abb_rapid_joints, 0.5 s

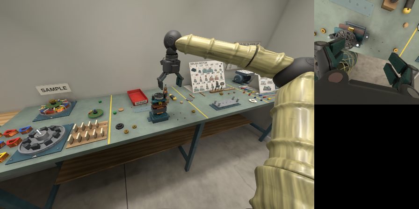R joints 127 51 76 103 116 100 -131, 677 -252 230, 0 0 -100, 6 -100 0, 104. Torso joints 429. Base. Head -15 33. Camera 136 -25 478, 81 -22 -54, -27 -96 0
MoveAbsJ [127.0,50.7,76.3,103.3,115.7,99.9,-131.4], vmax, fine, tool0;
g_MoveTo 103.7;
Set_torso [429.1];
Set_base [0.0,0.0,0.0];
Set_head [-15.5,33.0];

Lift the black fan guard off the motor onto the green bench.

MoveAbsJ [123.5,46.1,76.5,105.7,114.8,94.6,-125.6], vmax, fine, tool0;
Set_base [0.1,0.0,0.0];
Set_head [-15.6,33.0];
